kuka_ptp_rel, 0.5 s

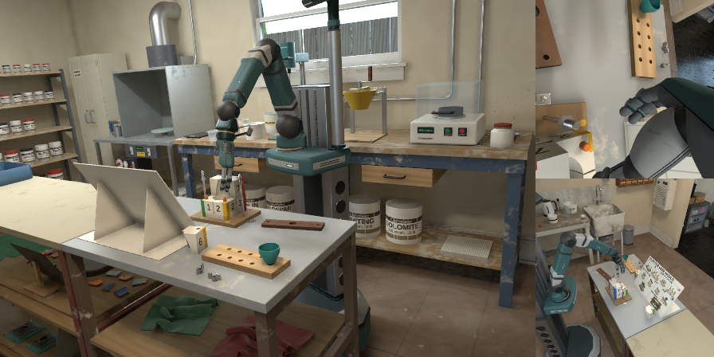R joints -24 18 111 30 -41, 513 192 983, 4 -41 -91, 50 80 -34, 75, tips 15 2 124, 24 92 125, 6 92 125. Torso joints 612. Base. Camera 1182 1421 1346, -55 -79 -26, -81 59 -8

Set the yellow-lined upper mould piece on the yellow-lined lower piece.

PTP_REL {A1 -3.81, A2 14.90, A3 -22.56, A4 16.15, A5 -34.97}
GRIP(84.0)
SET_thumb({thumb_x 0.0, thumb_y -3.1, thumb_z 0.0})
SET_index({index_x 0.0, index_y 2.8, index_z 0.0})
SET_middle({middle_x 0.0, middle_y 3.1, middle_z 0.0})
